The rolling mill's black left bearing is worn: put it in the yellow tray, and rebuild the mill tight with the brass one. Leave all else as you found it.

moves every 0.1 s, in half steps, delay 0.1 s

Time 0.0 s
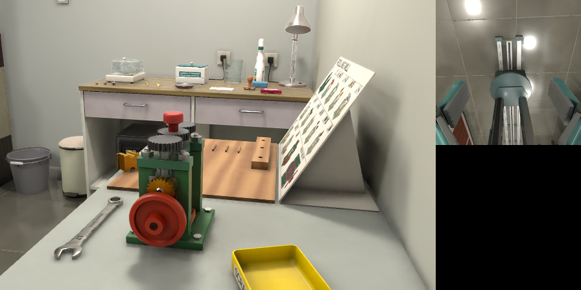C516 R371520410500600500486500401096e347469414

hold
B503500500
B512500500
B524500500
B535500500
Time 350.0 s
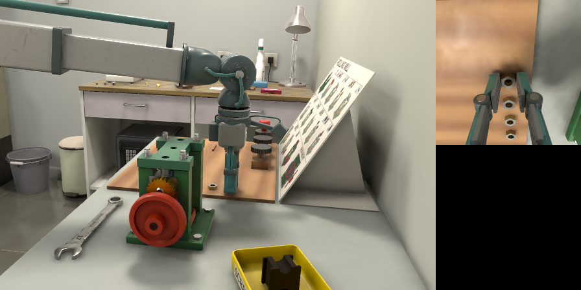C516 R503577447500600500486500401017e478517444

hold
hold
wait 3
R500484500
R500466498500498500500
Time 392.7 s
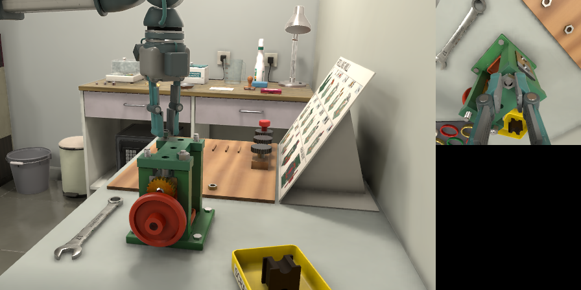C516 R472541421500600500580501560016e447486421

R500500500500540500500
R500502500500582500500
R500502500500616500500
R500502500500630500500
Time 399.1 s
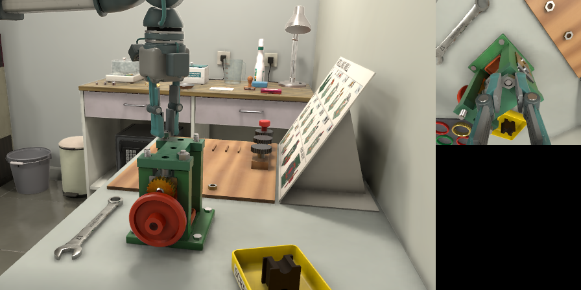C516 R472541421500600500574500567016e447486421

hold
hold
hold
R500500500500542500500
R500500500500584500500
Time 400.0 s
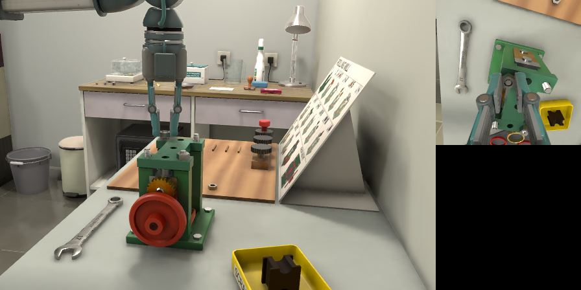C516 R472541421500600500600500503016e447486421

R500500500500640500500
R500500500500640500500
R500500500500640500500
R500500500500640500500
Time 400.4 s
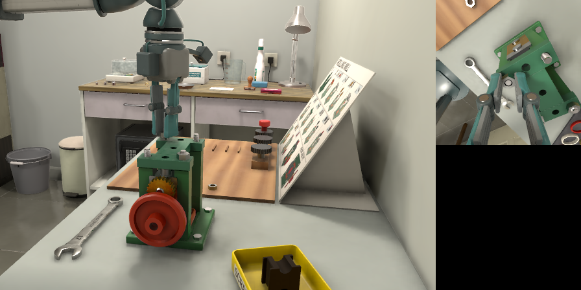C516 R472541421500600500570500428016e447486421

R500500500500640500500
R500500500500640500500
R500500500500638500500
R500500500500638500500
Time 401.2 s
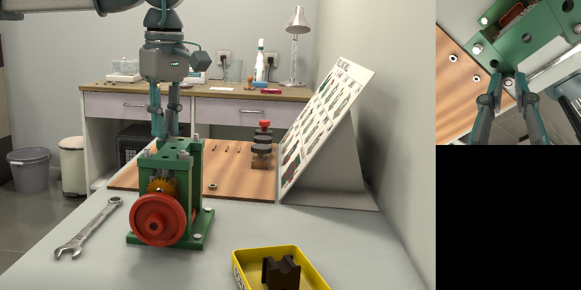C516 R472541421500600500422500437016e447486421

R500500500500640500500
R500500500500640500500
R500500500500640500500
R500500500500640500500
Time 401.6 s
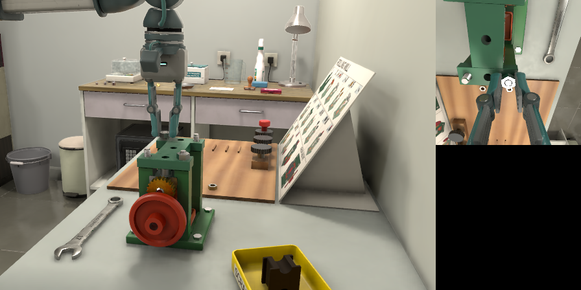C516 R472541421500600500401500516016e447486421

R500500500500638500500
R500500500500636500500
R500500500498624500500
R500500500498604500510
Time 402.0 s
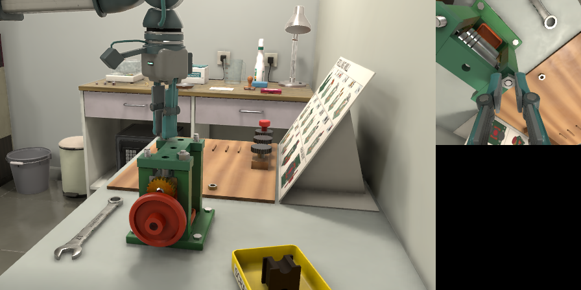C516 R472541421500600500444500583016e447486421

R500500500500566500509
R500500500500532500500
hold
hold
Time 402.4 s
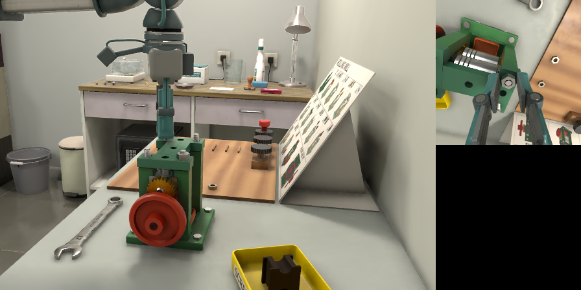C516 R472541421500600500479500598025e447486421

hold
R500500500500494500500
R500500500500458500500
R500500500500418500500
R500500500500384500500
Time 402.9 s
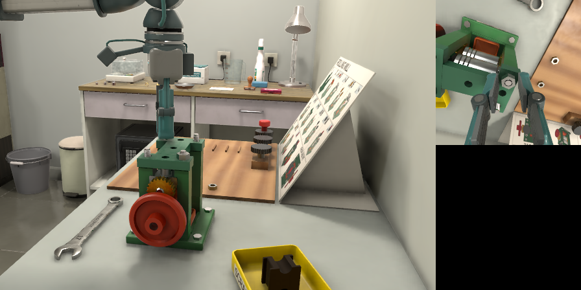C516 R472541421500600500473500596025e447486421

R500500500500370500500
R500500500500362500500
R500500500500360500500
R500500500500360500500
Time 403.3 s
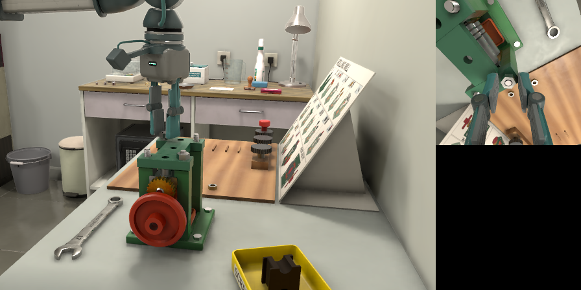C516 R472541421500600500416500554025e447486421

R500500500500362500500
R500500500500362500500
R500500500500360500500
R500500500500360500500
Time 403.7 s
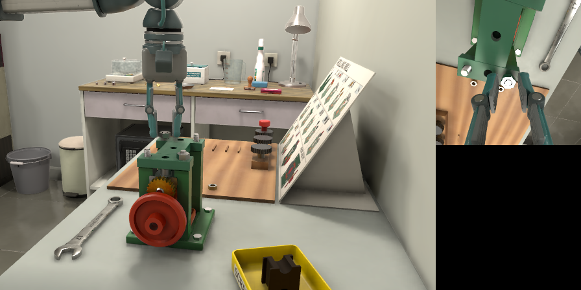C516 R472541421500600500403500474025e447486421

R500500500500360500500
R500500500500360500500
R502500500500360500500
R502500500500360500500
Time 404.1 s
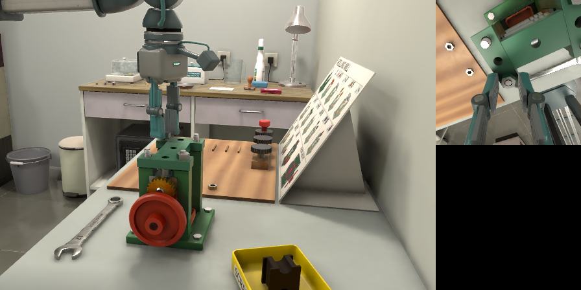C516 R472541421500600500455500411025e447486421

R500500500500362500500
R500500500500362500500
R500500500498360500500
R500500500498360500500
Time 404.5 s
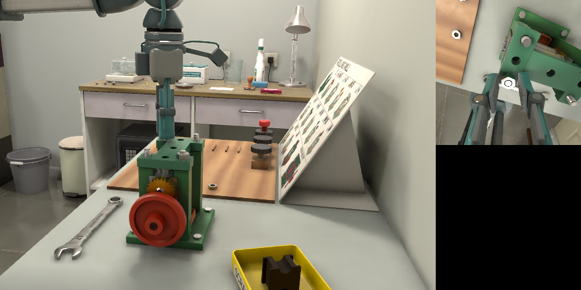C516 R472541421500600500535500406025e447486421

R500500500500360500500
R500500500500360500500
R500500500500360500500
R500500500500360500500
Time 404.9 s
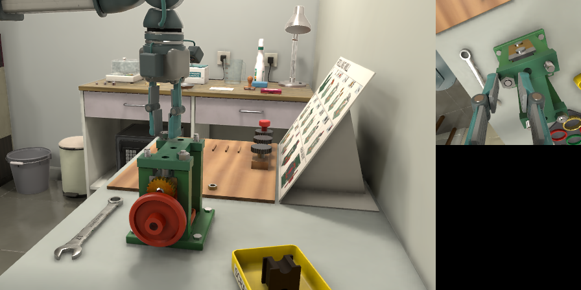C516 R472541421500600500593500464025e447486421

R500500500500364500500
R500500500500378500500
R500500500500398500500
R500500500500434500500
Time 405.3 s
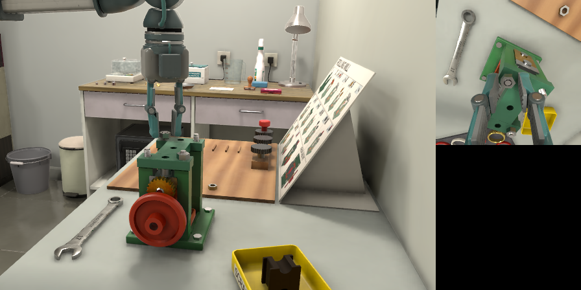C516 R472541421500600500591500542025e447486421

hold
R500500500500490500500
R500500500500498500475
hold
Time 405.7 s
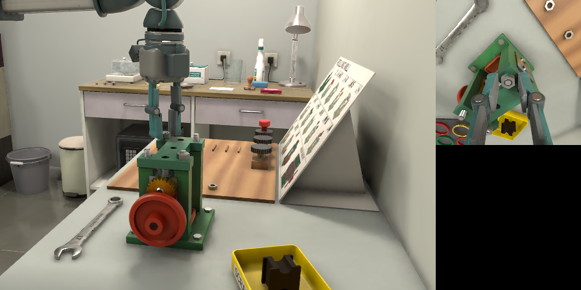C516 R472541421500600500575500566025e447486421

hold
hold
hold
hold
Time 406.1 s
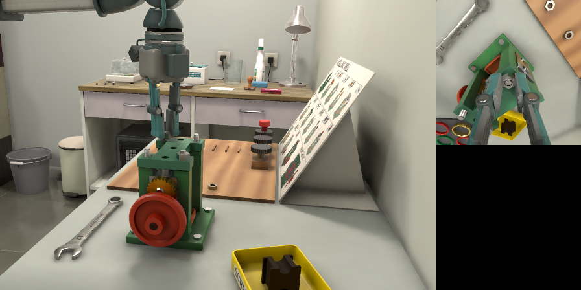C516 R472541421500600500575500567016e447486421

hold
hold
R500500500500542500500
R500500500500584500500
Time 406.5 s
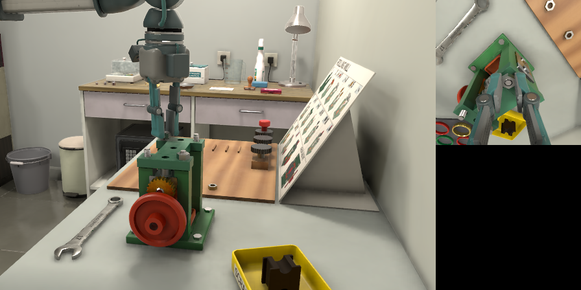C516 R472541421500600500575500566016e447486421

R500500500500618500500
R500500500500632500500
R500500500500638500500
R500500500500640500500
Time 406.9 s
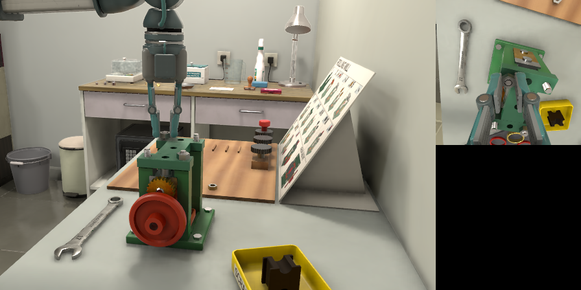C516 R472542421500600500600500504016e447486421

R500500500500638500500
R500500500500638500500
R500500500500640500500
R502500500500640500500
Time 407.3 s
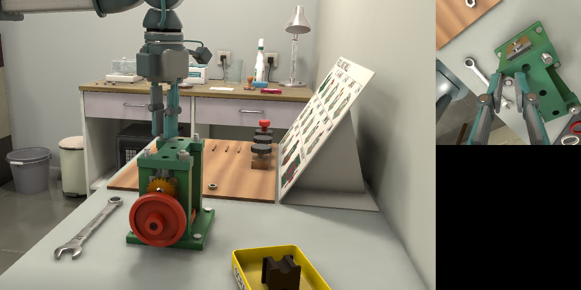C516 R472542421500600500570500429016e447486421

R502500500500640500500
R502500500500640500500
R502500500500640500500
R502500500500640500500
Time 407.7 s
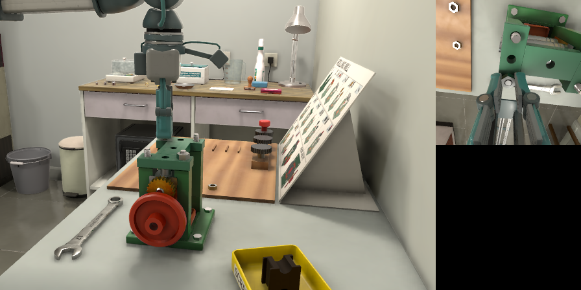C516 R472542421500600500494500400016e447486421

R502500500500640500500
R502500500500638500500
R502500500500638500500
R502500500500640500500
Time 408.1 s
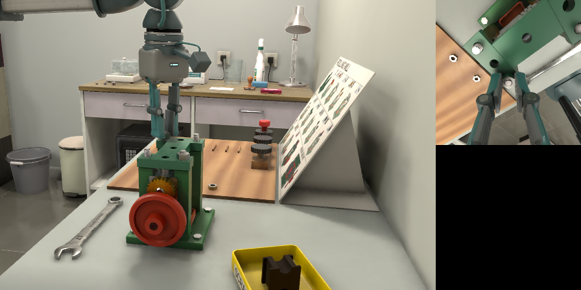C516 R472542421500600500422500437016e447487421

R502500500500640500500
R502500500500640500500
R500500498500640500500
R500500498500640500500
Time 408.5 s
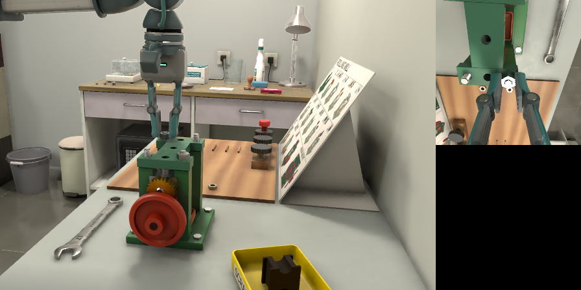C516 R472542421500600500401500516016e447487421

R500500498500640500500
R500500500500636500500
R500500500500622500500
R500500500500602500510
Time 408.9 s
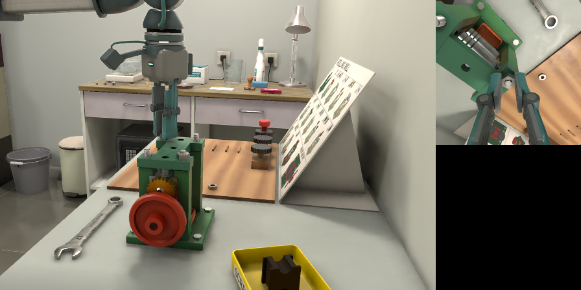C516 R472542421500600500444500583016e447487421

R500500500500566500509
R500500500500534500500
hold
hold
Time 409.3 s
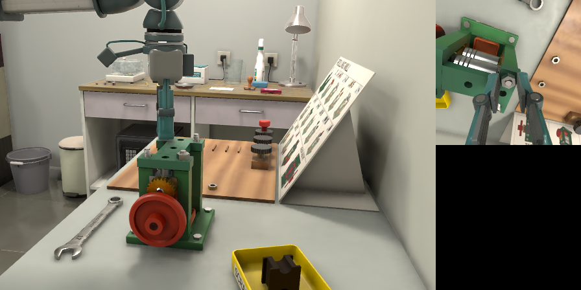C516 R472542421500600500479500598025e447487421

hold
R500500500500492500500
R500500500500458500500
R500500500500418500500
R500500500500384500500
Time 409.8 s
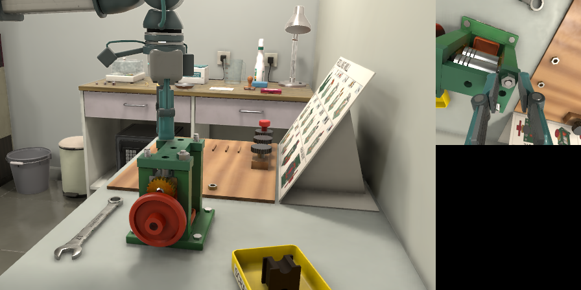C516 R472542421500600500473500596025e447487421

R500500500500368500500
R500500500500362500500
R500500500500362500500
R500500500500362500500
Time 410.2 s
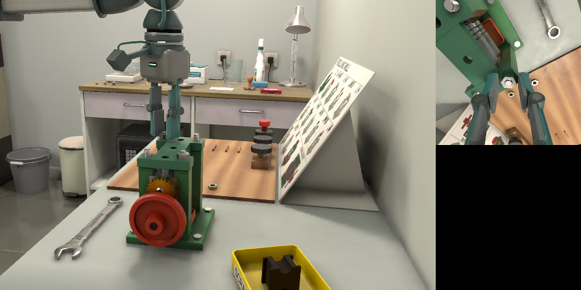C516 R472542421500600500416500554025e447487421

R500500500500362500500
R500500500500360500500
R500500500500360500500
R500500500500360500500
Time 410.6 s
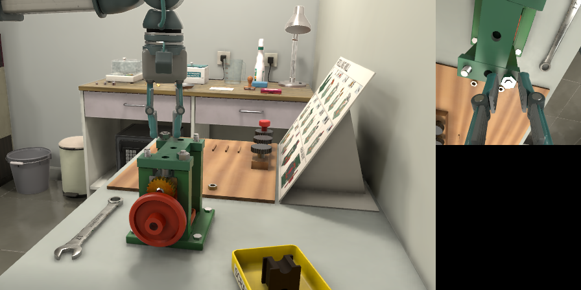C516 R472542421500600500403500474025e447487421

R500500500500360500500
R500500500500360500500
R500500500500360500500
R500500500498360500500
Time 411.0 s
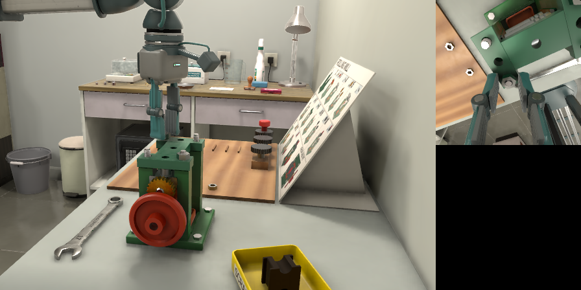C516 R472542421500600500455500411025e447487421

R500500500498362500500
R500500500500362500500
R500500500500360500500
R500500498500360500500
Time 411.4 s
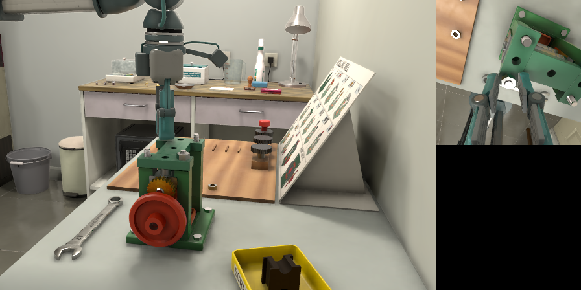C516 R472542421500600500535500406025e447487421

R500500500500360500500
R500500500500360500500
R500500500500360500500
R500500500500360500500
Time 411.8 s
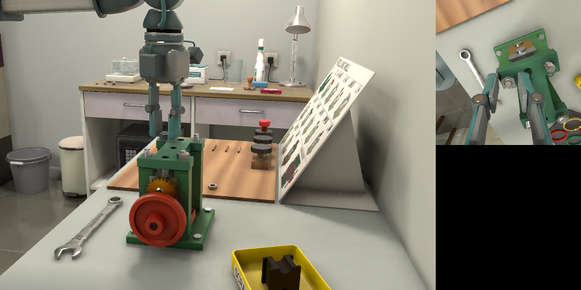C516 R472542421500600500593500464025e447487421

R500500500500364500500
R500500500500378500500
R500500500500398500500
R500500500500434500500
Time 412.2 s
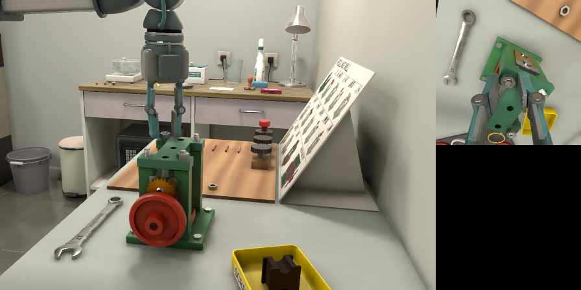C516 R472542421500600500591500542025e447487421

hold
R500500500500490500500
R500500500500498500475
hold
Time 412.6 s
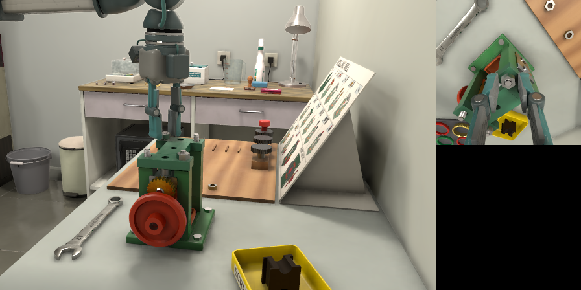C516 R472542421500600500575500566025e447487421

hold
hold
hold
hold
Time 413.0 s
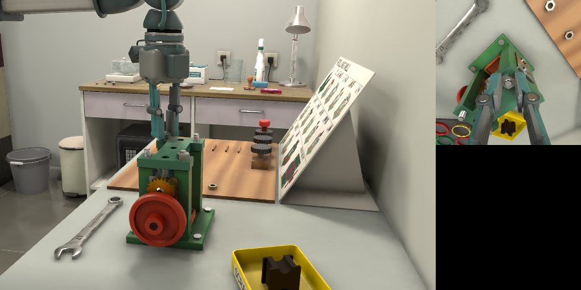C516 R472542421500600500575500567016e447487421

hold
hold
R500500500500542500500
R500500500500584500500
R500500500500618500500
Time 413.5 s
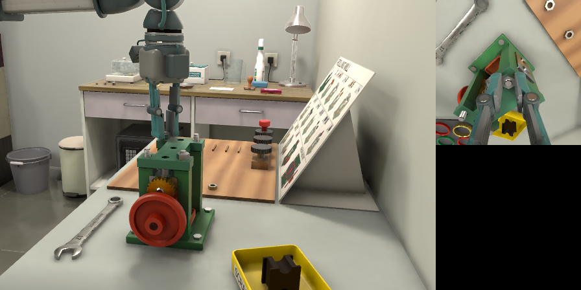C516 R472542421500600500578500563016e447487421

R500500500500632500500
R500500500500638500500
R500500500500640500500
R500500500500638500500
